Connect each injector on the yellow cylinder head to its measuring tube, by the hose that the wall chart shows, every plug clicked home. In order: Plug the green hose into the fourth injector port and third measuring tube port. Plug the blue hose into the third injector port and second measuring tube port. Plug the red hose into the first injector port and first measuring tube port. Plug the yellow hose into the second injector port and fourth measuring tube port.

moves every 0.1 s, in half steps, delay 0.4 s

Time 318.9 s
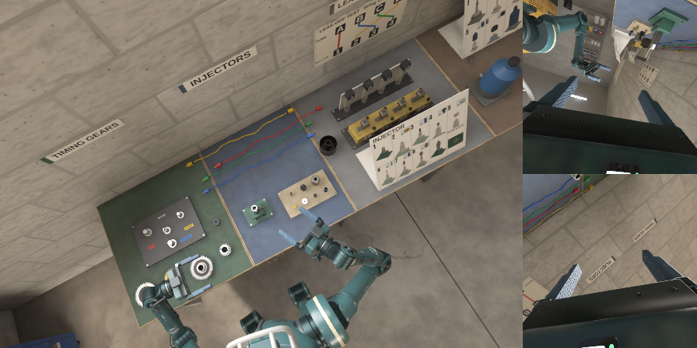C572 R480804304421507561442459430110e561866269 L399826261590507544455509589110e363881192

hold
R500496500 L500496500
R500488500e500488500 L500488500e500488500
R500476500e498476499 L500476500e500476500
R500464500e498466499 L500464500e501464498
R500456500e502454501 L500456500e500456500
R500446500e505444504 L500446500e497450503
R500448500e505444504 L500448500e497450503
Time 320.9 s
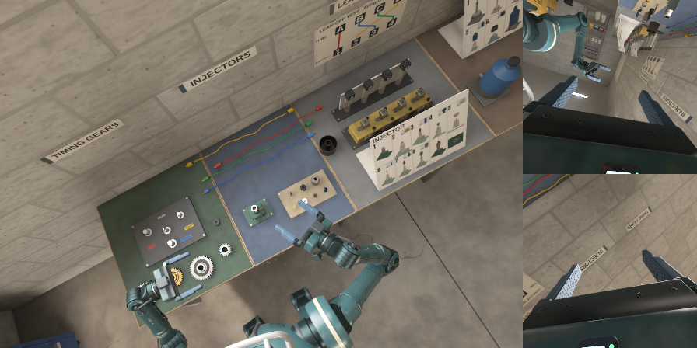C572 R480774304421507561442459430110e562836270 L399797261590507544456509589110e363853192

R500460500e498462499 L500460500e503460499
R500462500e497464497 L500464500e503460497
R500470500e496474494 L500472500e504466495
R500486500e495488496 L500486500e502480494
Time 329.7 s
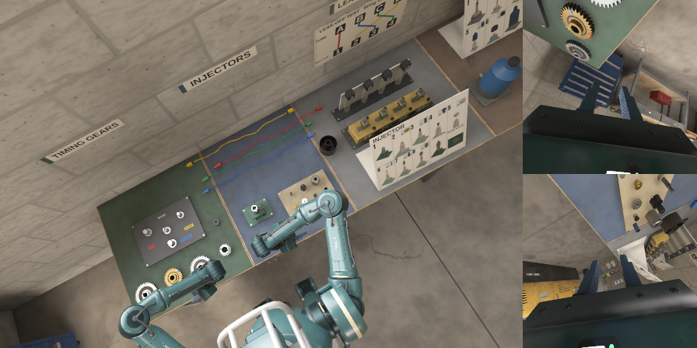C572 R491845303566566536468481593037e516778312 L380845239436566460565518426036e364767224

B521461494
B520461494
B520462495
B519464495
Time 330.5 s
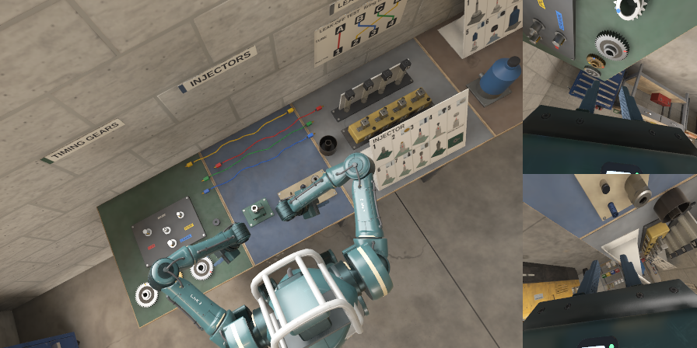C572 R513845332567566534471481594037e539778341 L400845271435566462563518424036e384767258

B512479497
B509483498
B507487498
B504492499
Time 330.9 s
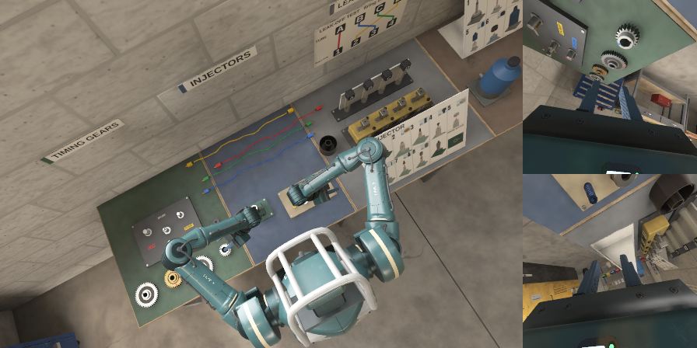C572 R525845346568566533472481594037e550778353 L410845287434566463561518423036e393767272

hold
hold
hold
hold
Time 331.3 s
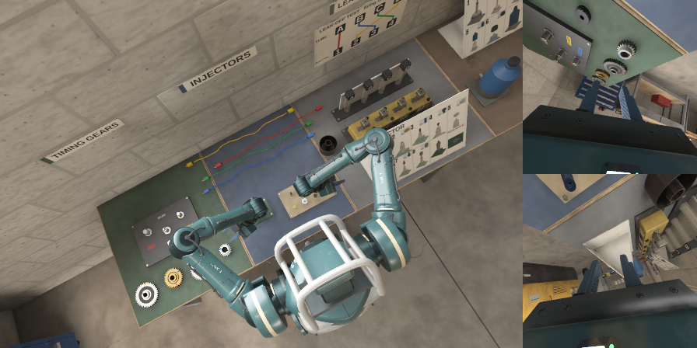C572 R530845353568566532473481594037e555778360 L415845294434566463561518423036e398767280

hold
R483494527497488501500e487472495 L492494532499512497500
R463486557496476500500e476442490 L481486567498526495500
R446480589495464497500e469440486 L469482601499538493500
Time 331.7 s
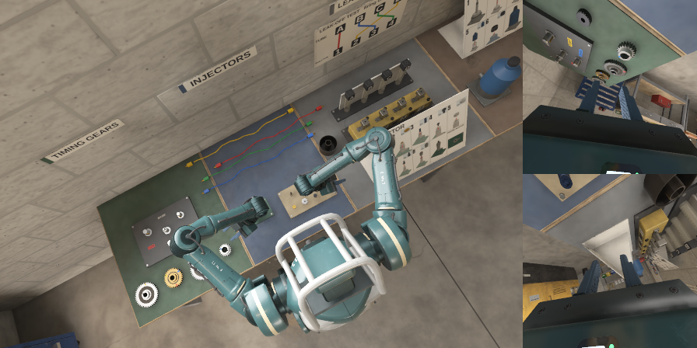C572 R530845353568566533473481594037e556778361 L416845295434566464561518423036e399767281

R436482609496456495500e472460488 L462482620497546494500
R434490621498450490500e477478492 L452486631493552501500
R437500625502448483500e474506498 L446496630490554506500
R443510621506448476500 L440508622485552510500
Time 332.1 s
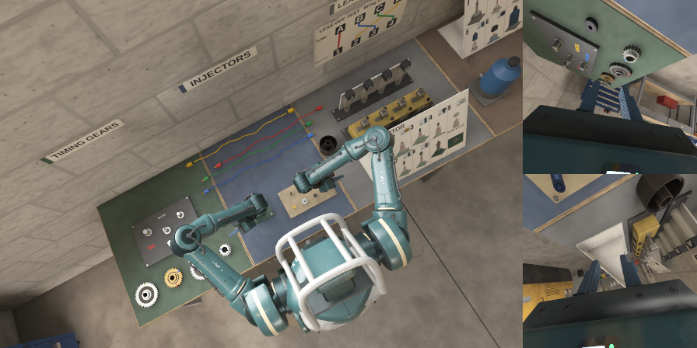C572 R527844359565567537465483592037e553772360 L414844301432567469554517418036e400766281

R451522614505452473500 L437520616483550516500e516538529
R453544606506460476500e467552503 L438544605484540517500e511572531
R453564598506472480500e474594507 L442566594488528514500e511596531
R455586587504484488500e468614501 L449584584493516510500e520606531
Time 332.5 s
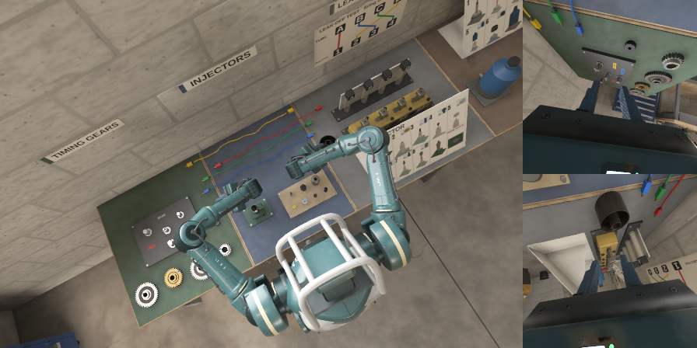C572 R515842384554563556435488575037e548767358 L405842327426566490523512403036e404764285

R458592575502492496500e464614490 L457590574497508505500e531610527
R465582558e462594482 L468582558e536598526
R477560540 L477560540
R487534520 L489532521
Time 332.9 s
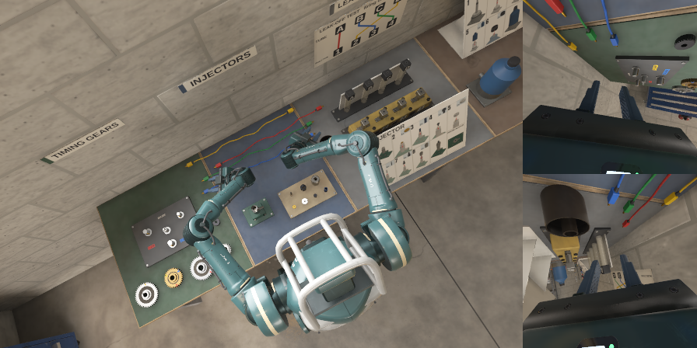C572 R507847404546553571417498556037e541778359 L395848347419559504497502400036e407777291

L498512508
R501504498
hold
hold
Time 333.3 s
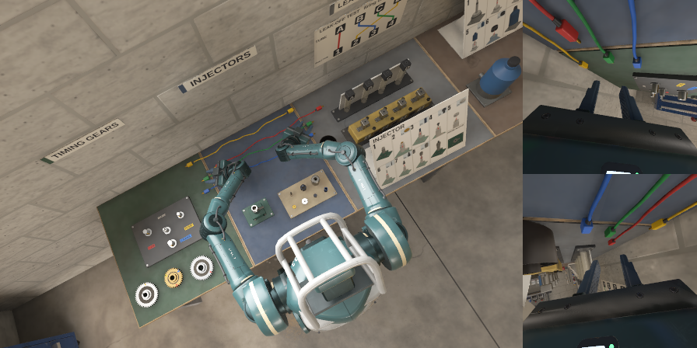C572 R499865420545550574414501551037e533797356 L386865363417556506492499400036e414796296

hold
R510516516 L483516502
R518532534 L469534504
R522544541 L463546506
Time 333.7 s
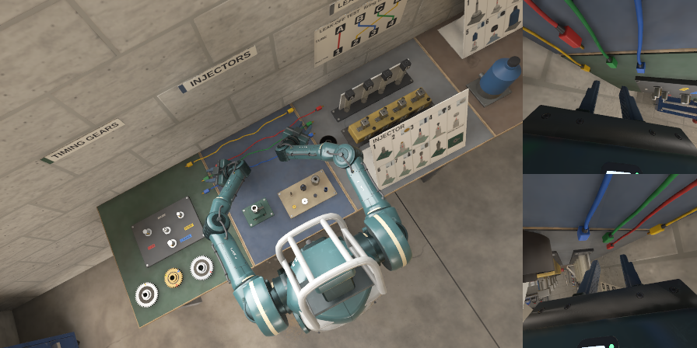C572 R499867421544550574414500551037e532799356 L386867364417556507491500400036e415797297

R519544537 L468544506
R513540523 L478540502
R504534509 L490532502
R499522502 L499520502
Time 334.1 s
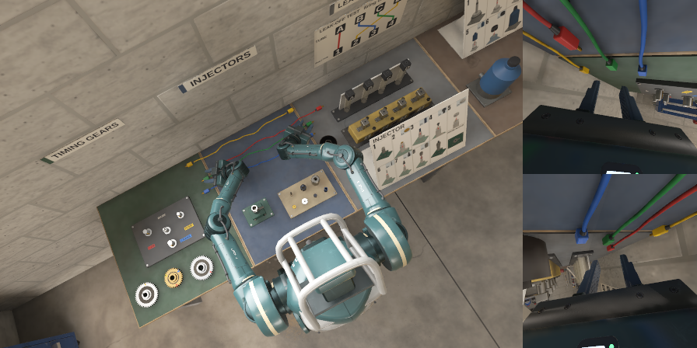C572 R501870424544550574414500551037e532801355 L383870364418556507492500400036e416800296

R500512500 L500512500
hold
R500502500
hold
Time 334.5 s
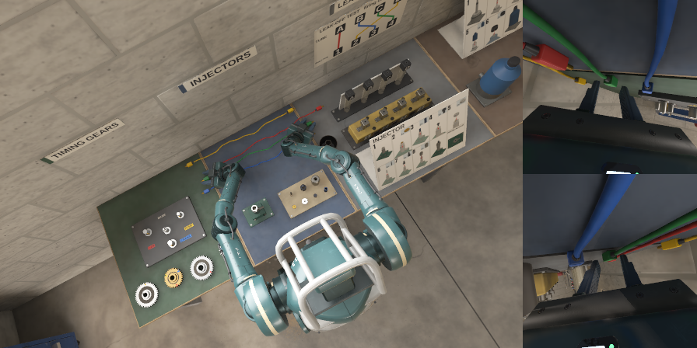C572 R504878429544550574414500551037e530809352 L378879365418556507492500400036e420808297

R500502500500500500463 L502500501500500500464
hold
hold
hold
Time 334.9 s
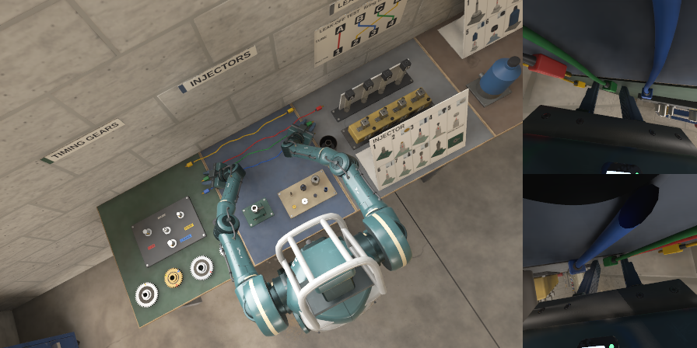C572 R504880429544550575414500551037e529810351 L378880365418556507491500400036e421809297

hold
hold
hold
hold
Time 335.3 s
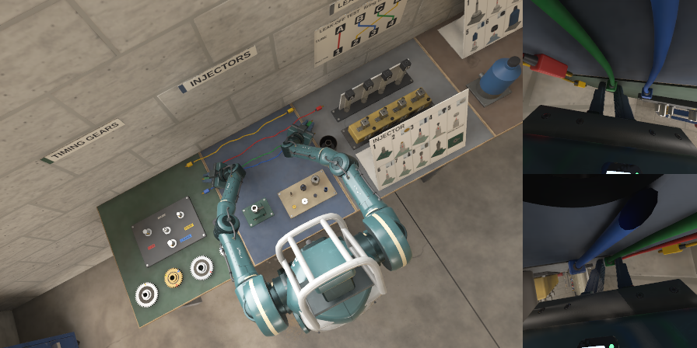C572 R504880429544550575414500551015e529810351 L378880365418556507491500400015e422809297

hold
hold
L498502499
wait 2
R500502500498500499510 L498502499500500500510
R500502500498500499507 L498502499500500500507
hold
L499500502
hold
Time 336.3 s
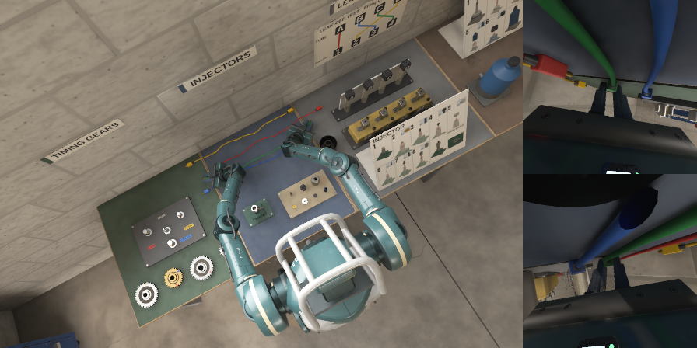C572 R504880429544550575414500551014e529810351 L378880365418556507491500400013e421809297

hold
hold
hold
hold
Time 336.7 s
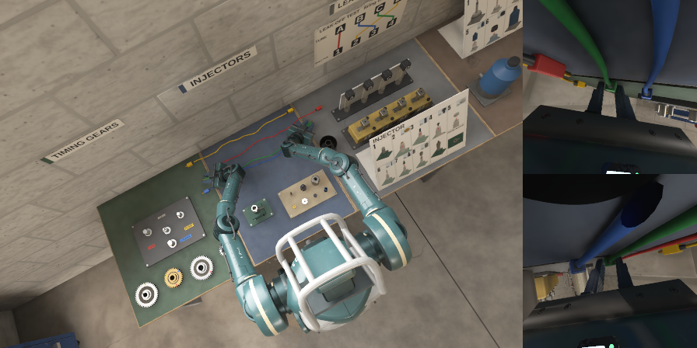C572 R504879429545550574414500551021e529810351 L378880365418556507491500400021e421809297

hold
R498502499 L504502500
R497502494 L512502499
R494502490 L516500499
R494502490 L512500499
R495502493 L507500499
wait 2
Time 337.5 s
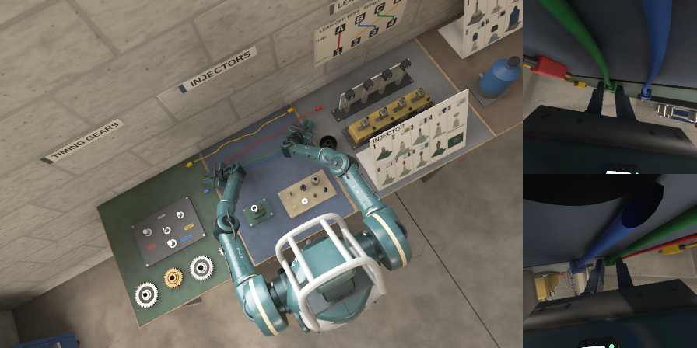C572 R504879429545550574414500551021e529810351 L379880365418556507491500400021e421809297

hold
R498502499499500502479 L499500502500500500479
hold
L500500500
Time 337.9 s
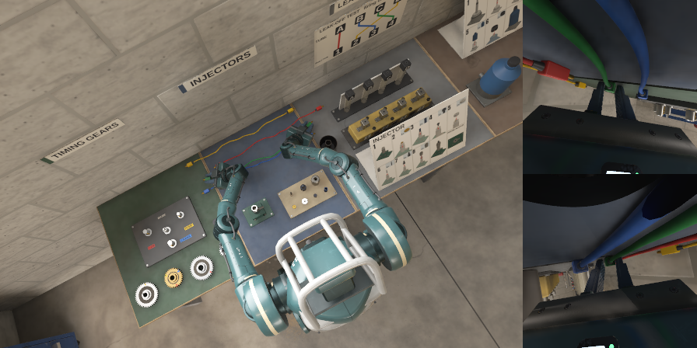C572 R503880428545550574414500551021e529810351 L381880365418556507491500400021e421809297

hold
hold
hold
R500498500 L500496500
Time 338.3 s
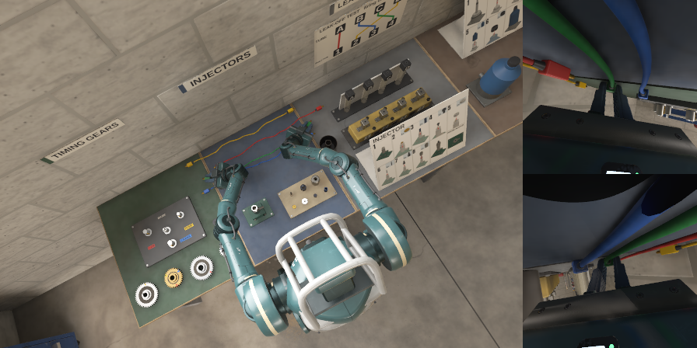C572 R503880427544550574414500551014e529810351 L381880365418556507491500400014e421809297

R500484500e498480499 L500484500e504480502
R502466501e496462498 L498466499e505462503
R502448501e498450499 L500450500e504450502
R503446499e501448503 L500446500e497448501
R502448501e503448504 L500448500e497450501
R502454501e498454499 L498454499e502456501
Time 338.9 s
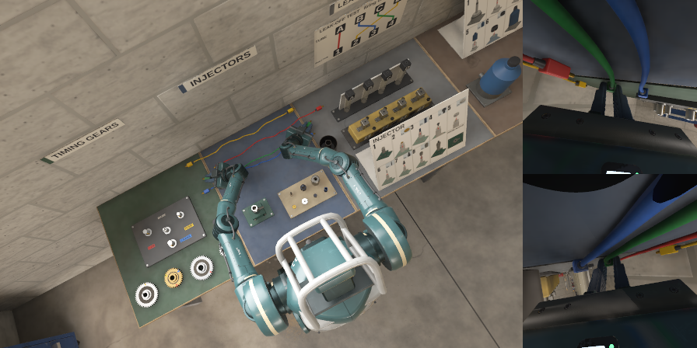C572 R503879427544551574414500551014e529808352 L381879365418556507491500400013e421807297

R500468500e496470495 L500470500e506470501
Re497488496 L500488500e502488501
hold
hold
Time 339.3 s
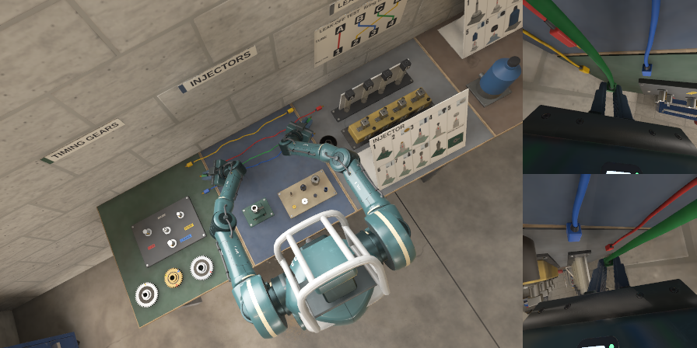C572 R503868427544550574414500551014e529797352 L381868365418556507491500400013e421796297

hold
L500498500
hold
hold
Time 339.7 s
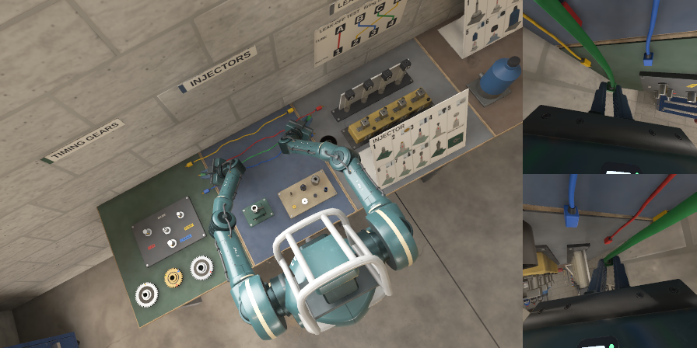C572 R503864427544550574414500551014e529793351 L381864364418556507491500400013e422793297

R504480484494506508500 L511480488505494491500
R507456465487510520500 L525458475509488478500
R510432447480516530500 L534432461513484466500
R510420433474520536500 L545420453518480457500
R508412425471524542500e589420529 L551412450520478454500e420416438
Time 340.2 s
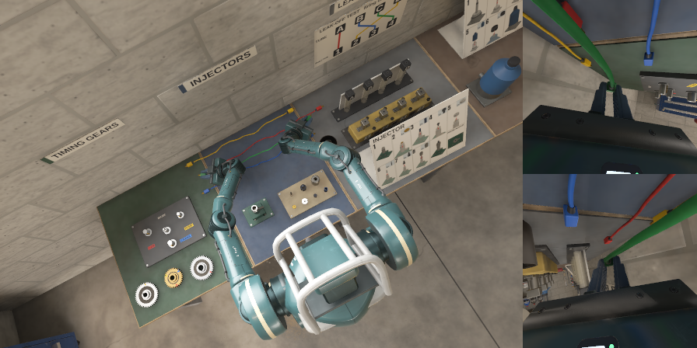C572 R503864427544550574414500551014e529793351 L381864365418556507491500400013e421792297

R507410422471524543500 L554410449520476454500
R506414424471524542500 L554414449518476453500
R505418426471522542500 L552420453518476453500
R504422428471524542500 L551422454519476451500
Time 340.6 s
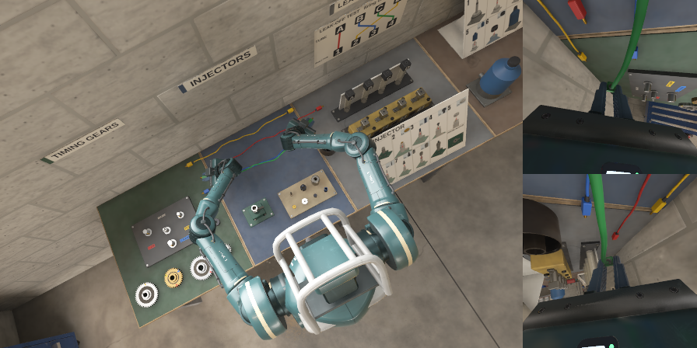C572 R504852417540567563421491560014e543780359 L387852358430572505503510400013e406778290

R501428428471524542500 L553426455521478452500
R501432428471522542500 L553430455520478454500
R500436428471522543500e568484486 L552434457520478454500
R499440429469522542500 L551438459519476451500
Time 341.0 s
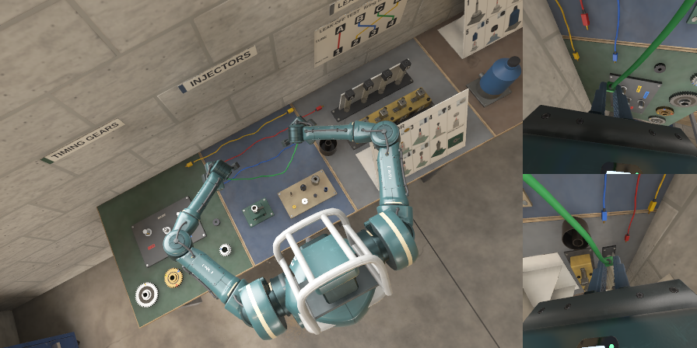C572 R504834402524587542436481575014e561768361 L398834347457590507524518405013e392766276

R498440431469522542500 L550440461519478451500e476496424
R498440431471522543500 L550440461518478453500
R497440433471522542500 L549438462520478454500
R497442433471522542500 L547440462520478454500
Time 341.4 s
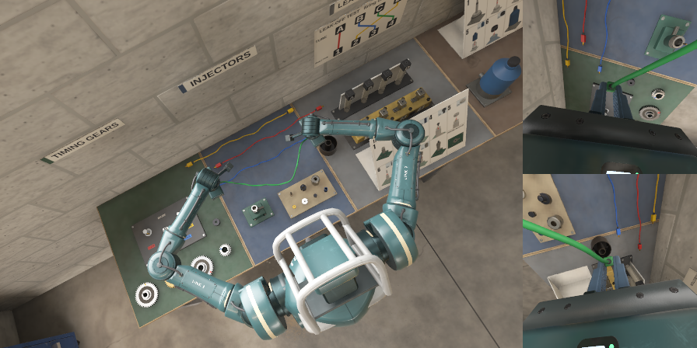C572 R504820387500597523456480587014e576764359 L408820338486598515545520413013e384764260

R497444437472522540500 L544442464519478456500
R497454449477518531500 L535452471514482464500
R498464465483512523500 L526466480509488473500
R499482481491506513500 L515482490
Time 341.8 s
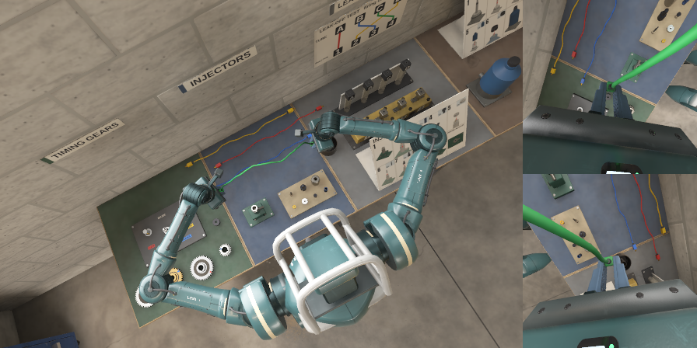C572 R503809375476597507473486595014e590764354 L417809331512596526562514422013e380764245

R499494493 L504494497503498495500
hold
L499502502500500500500
L500500500
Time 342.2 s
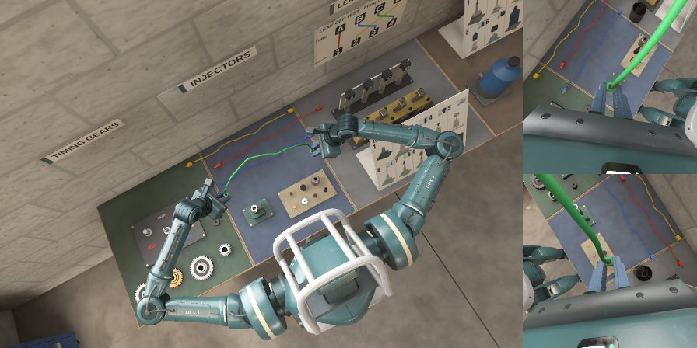C572 R503797363450587497490498600014e600766349 L425797323534585541575502434013e379765232

hold
hold
hold
hold
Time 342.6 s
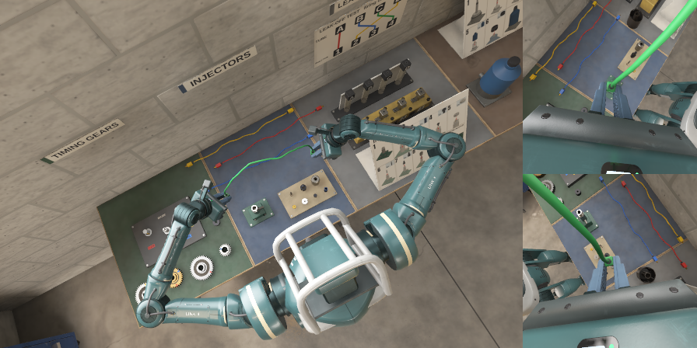C572 R502796362448586496491500600014e601766348 L426796323536583542576500435013e379766231

B499498500
B498494500
B496488500
B494483500
